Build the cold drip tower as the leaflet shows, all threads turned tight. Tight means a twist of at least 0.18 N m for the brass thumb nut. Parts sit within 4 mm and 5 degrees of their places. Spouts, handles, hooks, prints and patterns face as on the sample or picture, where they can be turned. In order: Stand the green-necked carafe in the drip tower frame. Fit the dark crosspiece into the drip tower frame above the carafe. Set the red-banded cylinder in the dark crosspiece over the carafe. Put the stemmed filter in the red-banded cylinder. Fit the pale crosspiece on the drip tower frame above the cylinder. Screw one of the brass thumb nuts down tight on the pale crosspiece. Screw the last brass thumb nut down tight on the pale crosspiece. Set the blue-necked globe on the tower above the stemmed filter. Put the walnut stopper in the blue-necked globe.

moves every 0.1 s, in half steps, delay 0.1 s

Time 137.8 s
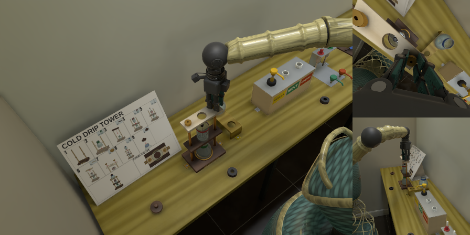C550 R515702431500600501559499581022e634633427

R501502504498604500500
R501502504498604500500
R501502504500604500500
R501502504500604500500
R501502504500606500500
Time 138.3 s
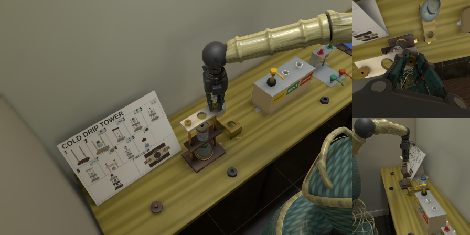C550 R515702431500600500600500497022e632620416

R501502504500606500500
R501502504500604500500
R501502506502604498500
R501502506502600498500
R501502506502566498500
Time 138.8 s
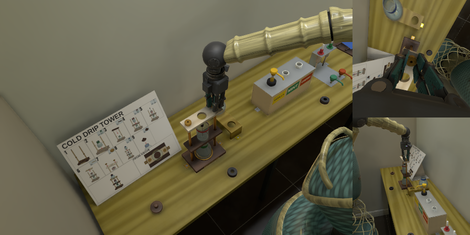C550 R515702431500600500554500416022e625607400

R501502506502526498500
hold
hold
R500500502500500500500
hold
hold
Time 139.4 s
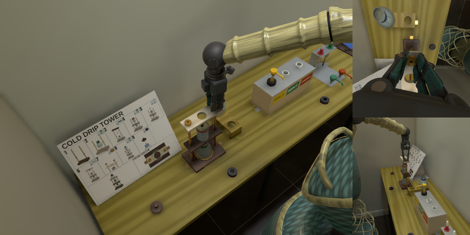C550 R515702431499600500535500406022e622603394

hold
R500500500500500500500
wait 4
R500500500500500500500
hold
hold
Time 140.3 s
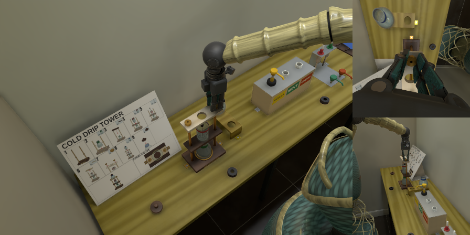C550 R515702431499600500533500406022e622603394

hold
R500500500500498500521
hold
hold
hold
R500500500500480500500
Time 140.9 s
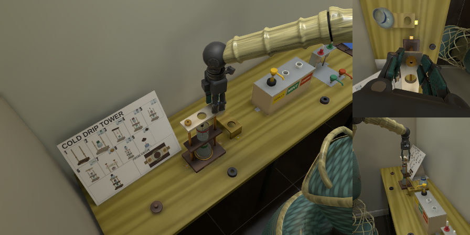C550 R515702431499600500534500406043e622603394

R500500502500442498500
R501502504500412498500
R501502504500398500500
R500500500500396500500
R500500498500396500500
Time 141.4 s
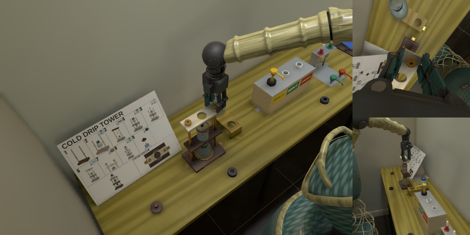C550 R515702432500600500579500439043e627610405

R498502498500394500500
R500502498498394500500
R500500498498396500500
R500500498500396500500
R500500498500396500500
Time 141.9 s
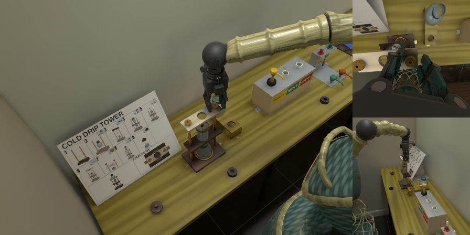C550 R515702431500600500595500532043e633624420

R500500500500396500500
R498500500498396500500
R498500498498396500500
R500502498500396500500
R500502498500396500500
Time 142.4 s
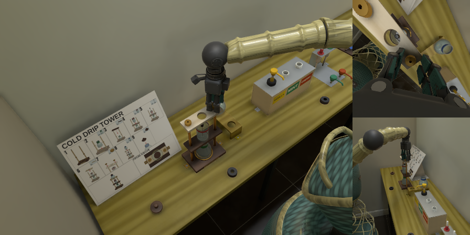C550 R515702432500600500527500596043e635637431

R500500500498394500500
R500500500498394500500
R500500500500396500500
R498500498500396500500
R498500498500396500500
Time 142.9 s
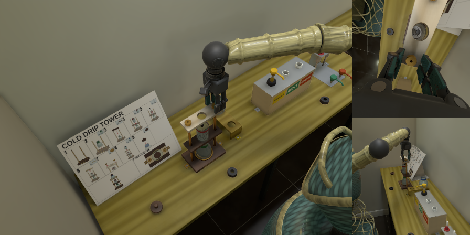C550 R516702432500600500435500576043e635649438

R500500498500396500500
R500500498500396500500
R500500498500394500500
R498500500500394500500
R500500500500396500500e491542518
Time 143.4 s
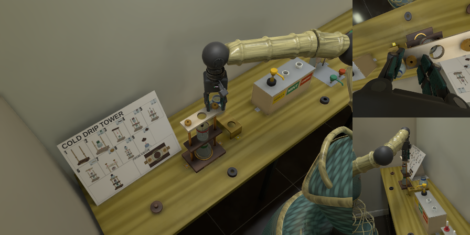C550 R515702431500600500401500488043e633660443

R500502498498396500500
R498502498500396500500
R498500500500408500500
R500498498500448500500
R500500500500484500500
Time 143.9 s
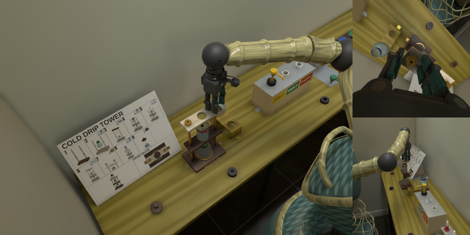C550 R515702431500600500451500413043e631670448

hold
R500500500500500500500
hold
R500500498500500500472
R500500498
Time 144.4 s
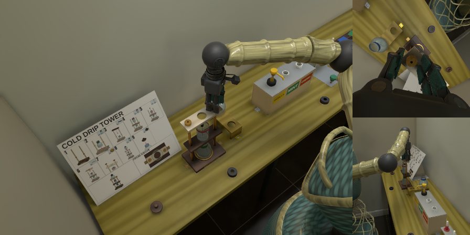C550 R515702432500600500458500409042e631670448

hold
hold
R500500500500514500500
R500500500500552500500
R500500500500588500490e506474491
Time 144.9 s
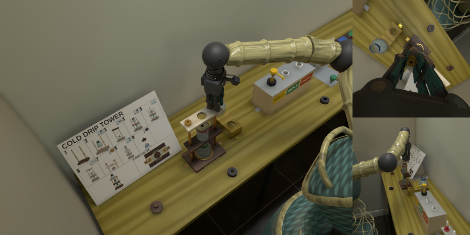C550 R515702431500600500450500414022e631670448

R500500500500602498500
R500500500500604498500
R500500500500604498500
R500500500500604498500e505466485
R500500500500606498500
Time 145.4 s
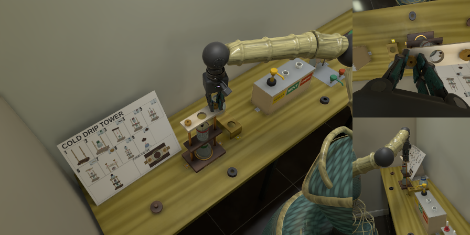C550 R515702431500600500401500490022e633661444

R500500500500606498500
R500500500500604498500
R500500502500604498500
R500500502500606498500e502460477
R500500502500606498500
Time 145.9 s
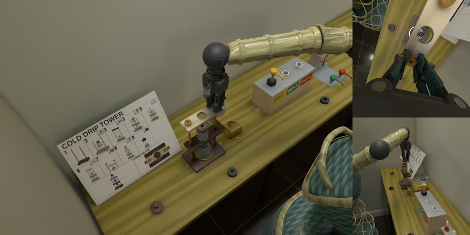C550 R515702431499600501436499577022e635650439

R500500502498604498500
R500500502498604498500
R500500502498604498500
R500500502498606498500
R500500502498606498500e496458470
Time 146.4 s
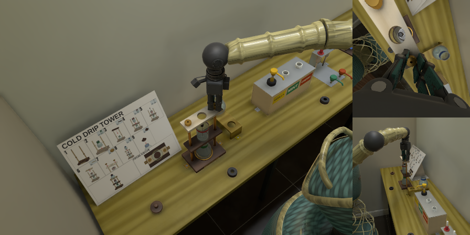C550 R515702431500600501528499596021e635638431

R500500502498604500500
R501498504498604500500
R501498504498606500500
R501498504500606500500
R501498504500604500500
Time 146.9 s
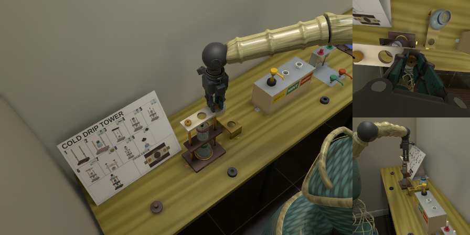C550 R515702431500600500595500530021e633625421

R501498504500604500500
R501498504500604500500
R501498504500606500500
R501498506500606500500
R501498506500606498500
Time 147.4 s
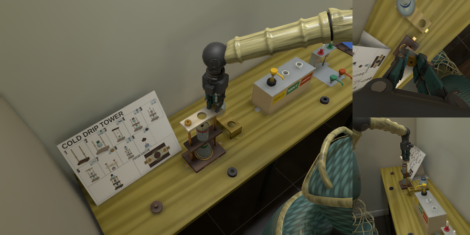C550 R515702431500600500579500438021e628612407

R500500502500496500500
hold
R500500502
hold
hold
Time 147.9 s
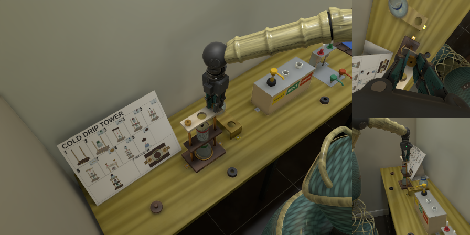C550 R515702431499600499573500431021e627609404

R500500502500510500500
R500500502500522500500e498498498
R500500502500520500500
hold
R500500502500506500500
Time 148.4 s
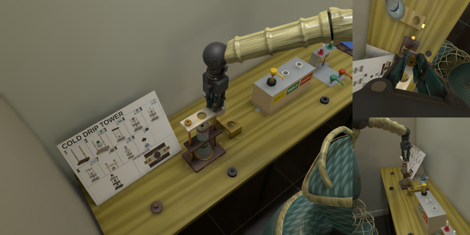C550 R515702431499600499566500425021e627609404

hold
hold
R500500500500500500500
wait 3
R500500500500500500540
R500500500500500500540
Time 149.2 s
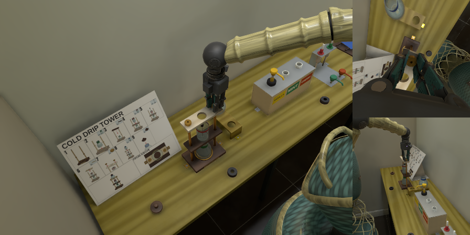C550 R515702431499600499565500424021e627609404

R500500500500500500540
hold
hold
hold
R500500500500486500500
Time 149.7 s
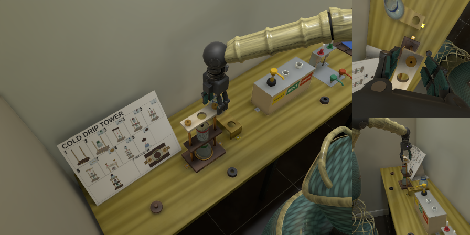C550 R515702431499600499565500424063e627609404

R500500500502452500500
R500500500502422500500
R500502500500410500500
R498500500500408500500
R498500498500408500500
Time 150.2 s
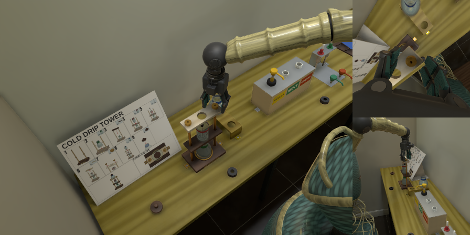C550 R515702431500600500593500464063e630616412

R500500498500422500500
R500502500500458500500
hold
hold
R500498498
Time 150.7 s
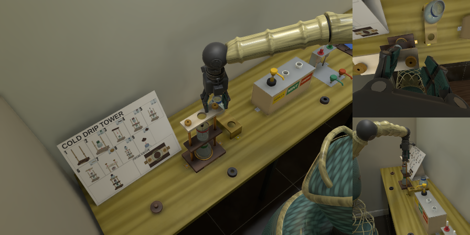C550 R515702431500600500599500517063e633623419

hold
hold
R500486498
R500470500
R501462504502498502500
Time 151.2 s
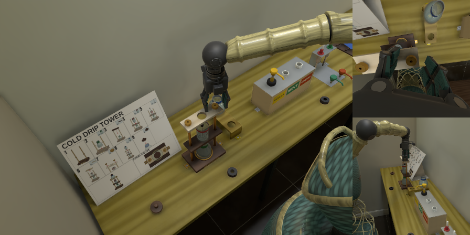C550 R515700431500600500599500516063e633623419

R500464510504496501500
R504474528511492502500
R505486546519488504500
R508498560528484507500
R509504565532482508500
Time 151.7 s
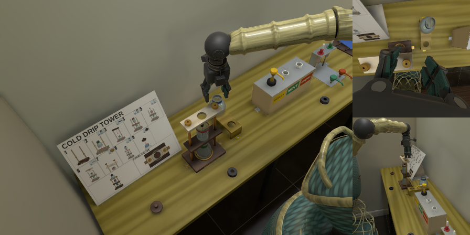C550 R516693439497599510597501523063e635621417

R509512564533482510500
R510520561533480510500
R511528555531480512500
R512536549531480514500
R512544540531478514500
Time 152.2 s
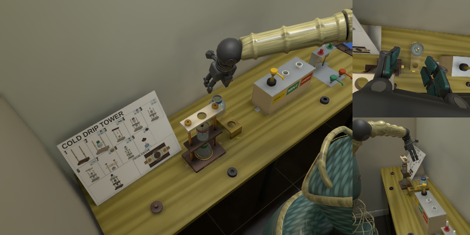C550 R519698455483592536592501540063e644622417

R513552532529478515500
R512558530528478517500e546532517
R514562530528478517500e549540523
R516566529526478519500
R514566528526478519500
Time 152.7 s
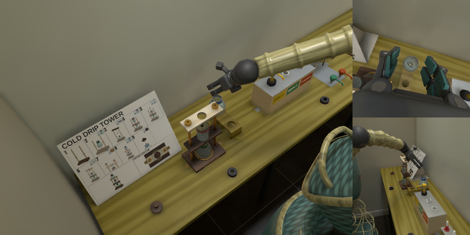C550 R522713464462575553581500558063e655629420

R513564524522480518500
R509560523518482519500
R506548519513486514500
R502534512510492508500
R497518505
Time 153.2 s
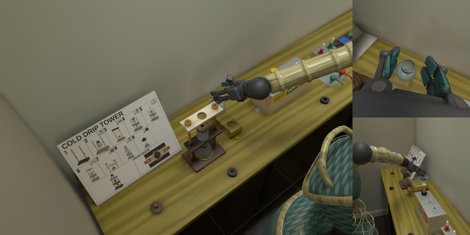C550 R525728471443559557571501570063e667646430

R496510503
R498506502
hold
hold
hold
hold
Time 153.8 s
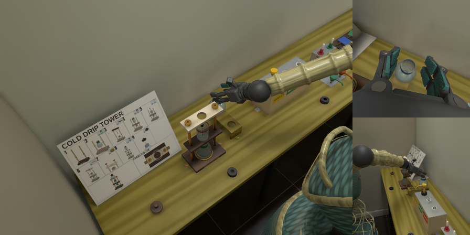C550 R524730472442557558571500570063e668650432

R491516508
R485534515
R483542516
R486538511
R491522506
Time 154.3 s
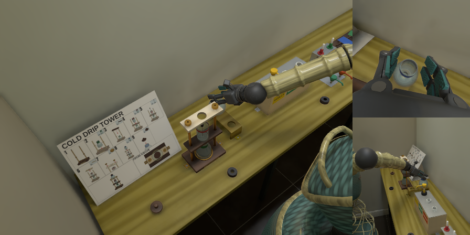C550 R521737474442558558571500570063e664654435

hold
hold
hold
hold
R500500500500498502476
hold
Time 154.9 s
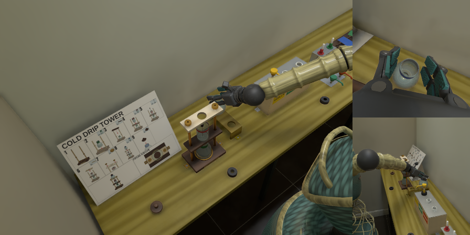C550 R521739475442558558571500570063e663656437

R500500500500500500500
hold
hold
R500500498500500500493
hold
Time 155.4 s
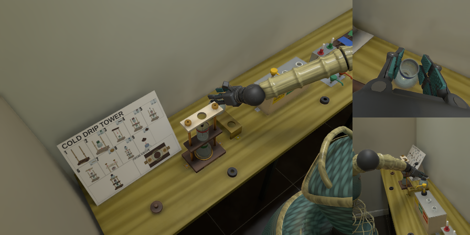C550 R521739475442557558571500571044e663656437

hold
hold
R500482500
R500464500
R500448500
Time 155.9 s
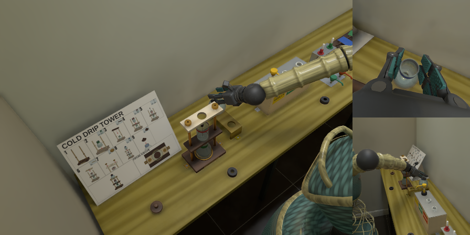C550 R521737475442557558571501571044e664656436

R498444498
R495442495
R491436487502498500500
R482420473502496500500
R473406458500494500500
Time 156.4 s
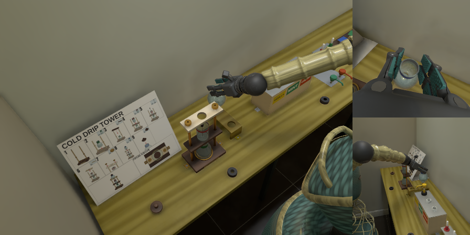C550 R519721473441557557570500571044e664645430

R466400452500494500500
R464402450500494500500
R464404452500494500500
R464402454502494502500
R466400452502494502500
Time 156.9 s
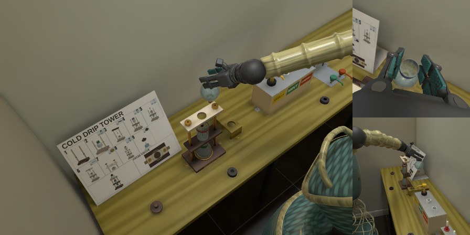C550 R511695461438557554566500575044e661628418

R467404447500494500500
R469408439500494500500
R474416430500494502500
R479430416500494502500
R485444407500492500500
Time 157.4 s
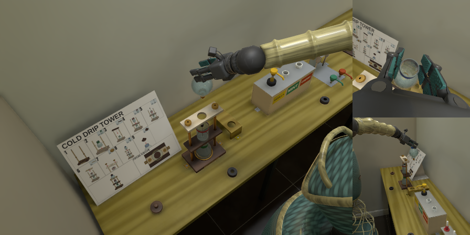C550 R503671444435557551562500579044e658616407

R492464408502492500500
R497482415500494500500
R500498439500496500500
R499508465
R499512486500498500500
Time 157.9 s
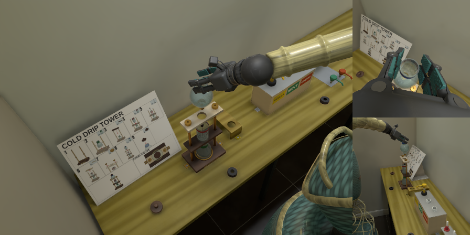C550 R502665423433557548558500582044e658609398

R499508496
hold
hold
hold
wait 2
R500512498
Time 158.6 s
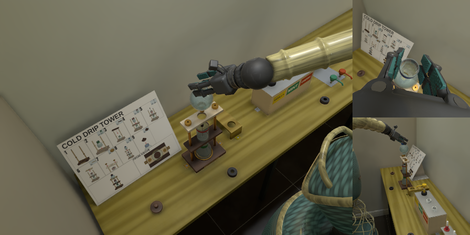C550 R502666422432557547557500582044e658609398

R500528498
R498548500
R498556500
R500552498
R502540498
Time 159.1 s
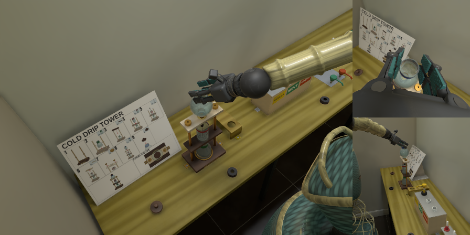C550 R501677422432556547557500582044e655610400

R500526498
R500514498
R500506498
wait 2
R500500500500500500500
hold
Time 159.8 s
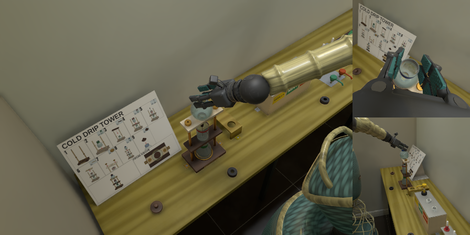C550 R501681422432556547557500582044e654611402

hold
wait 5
R500498500500500500519
R500500500
hold
hold
